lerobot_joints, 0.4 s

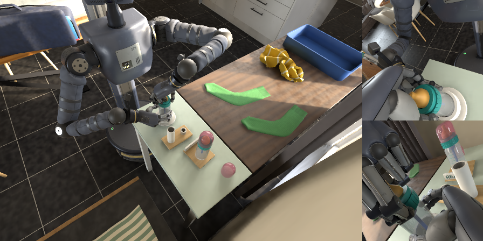R joints 16 37 -28 132 65 -49 60, 397 0 77, -24 90 -37, 97 26 0, 52, tips 15 13 124, 24 80 125, 6 80 125, -10 43 56, -22 41 51. L joints 99 28 -85 103 125 -76 -51, 395 5 140, 4 6 -100, 58 81 7, 52, tips 16 -13 124, 23 -80 126, 7 -80 125, -10 -43 55, -22 -42 51. Torso joints 552. Base. Camera 868 -313 825, -41 38 -83, 62 78 5
{"right_j1.pos": 15.9, "right_j2.pos": 37.0, "right_j3.pos": -28.5, "right_j4.pos": 131.9, "right_j5.pos": 65.0, "right_j6.pos": -48.6, "right_j7.pos": 60.1, "right_grip.pos": 54, "right_thumb_x.pos": 15.0, "right_thumb_y.pos": 12.8, "right_thumb_z.pos": 124.3, "right_index_x.pos": 23.6, "right_index_y.pos": 80.0, "right_index_z.pos": 125.5, "right_middle_x.pos": 6.5, "right_middle_y.pos": 79.5, "right_middle_z.pos": 125.2, "right_ring_x.pos": -10.0, "right_ring_y.pos": 43.0, "right_ring_z.pos": 55.7, "right_little_x.pos": -21.8, "right_little_y.pos": 41.5, "right_little_z.pos": 51.0, "left_j1.pos": 99.1, "left_j2.pos": 28.0, "left_j3.pos": -85.4, "left_j4.pos": 103.0, "left_j5.pos": 125.4, "left_j6.pos": -75.6, "left_j7.pos": -51.2, "left_grip.pos": 54, "left_thumb_x.pos": 15.7, "left_thumb_y.pos": -12.6, "left_thumb_z.pos": 124.2, "left_index_x.pos": 23.1, "left_index_y.pos": -79.8, "left_index_z.pos": 125.6, "left_middle_x.pos": 6.5, "left_middle_y.pos": -79.7, "left_middle_z.pos": 125.1, "left_ring_x.pos": -10.4, "left_ring_y.pos": -43.4, "left_ring_z.pos": 55.4, "left_little_x.pos": -21.9, "left_little_y.pos": -41.6, "left_little_z.pos": 50.8, "t1.pos": 551.7, "forward.pos": 0.0, "left.pos": 0.0, "turn_left.pos": 0.0}

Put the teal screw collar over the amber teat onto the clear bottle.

{"right_j1.pos": 15.8, "right_j2.pos": 37.1, "right_j3.pos": -28.5, "right_j4.pos": 131.8, "right_j5.pos": 65.4, "right_j6.pos": -48.5, "right_j7.pos": 59.8, "right_grip.pos": 39, "right_thumb_x.pos": 16.1, "right_thumb_y.pos": 35.0, "right_thumb_z.pos": 120.8, "right_index_x.pos": 22.5, "right_index_y.pos": 68.8, "right_index_z.pos": 124.1, "right_middle_x.pos": 6.2, "right_middle_y.pos": 68.2, "right_middle_z.pos": 122.8, "right_ring_x.pos": -10.2, "right_ring_y.pos": 43.4, "right_ring_z.pos": 55.5, "right_little_x.pos": -21.4, "right_little_y.pos": 41.5, "right_little_z.pos": 50.9, "left_j1.pos": 96.4, "left_j2.pos": 14.6, "left_j3.pos": -83.2, "left_j4.pos": 89.5, "left_j5.pos": 129.6, "left_j6.pos": -102.4, "left_j7.pos": -93.1, "left_grip.pos": 39, "left_thumb_x.pos": 16.0, "left_thumb_y.pos": -36.2, "left_thumb_z.pos": 120.4, "left_index_x.pos": 21.5, "left_index_y.pos": -67.1, "left_index_z.pos": 123.8, "left_middle_x.pos": 6.7, "left_middle_y.pos": -68.2, "left_middle_z.pos": 122.8, "left_ring_x.pos": -10.6, "left_ring_y.pos": -43.7, "left_ring_z.pos": 55.2, "left_little_x.pos": -21.5, "left_little_y.pos": -41.6, "left_little_z.pos": 50.7, "t1.pos": 552.4, "forward.pos": 0.1, "left.pos": 0.0, "turn_left.pos": 0.0}
